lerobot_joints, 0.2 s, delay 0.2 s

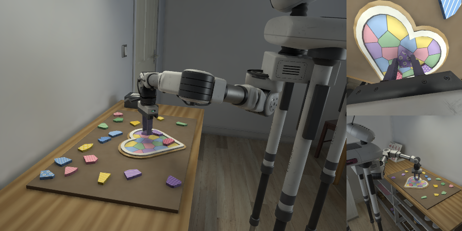R joints -54 104 95 115 78 80 -98, 683 -29 895, -1 0 -100, 63 -78 -1, 34. Torso joints 609. Base. Camera 440 975 1332, 12 -94 -33, -99 -16 7
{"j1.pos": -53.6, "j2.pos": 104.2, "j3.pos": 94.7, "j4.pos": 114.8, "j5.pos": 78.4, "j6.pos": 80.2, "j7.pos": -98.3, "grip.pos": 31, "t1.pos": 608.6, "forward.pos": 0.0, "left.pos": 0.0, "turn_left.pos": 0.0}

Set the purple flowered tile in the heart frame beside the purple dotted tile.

{"j1.pos": -41.0, "j2.pos": 102.7, "j3.pos": 97.5, "j4.pos": 103.6, "j5.pos": 78.8, "j6.pos": 79.9, "j7.pos": -104.3, "grip.pos": 26, "t1.pos": 608.3, "forward.pos": -0.1, "left.pos": 0.0, "turn_left.pos": 0.0}
